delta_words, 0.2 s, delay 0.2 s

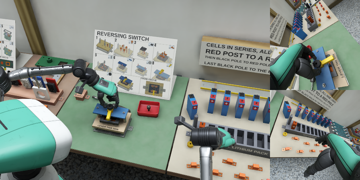R 218 858 585, 0 100 0, 68 0 73, 96, tips 15 -12 123, 21 106 124, 4 106 125, -13 107 122, -28 104 102. L -158 945 895, 0 100 -1, -99 0 10, 18, tips 15 -24 125, 15 -71 126, 6 -43 74, -10 -41 66, -21 -39 60. Base. Camera 1926, -4 69 72, 100 5 0

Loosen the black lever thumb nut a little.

R right 0 L right 0 close 9t500494500i500510499m500500500r500500499l500500500 B500500500
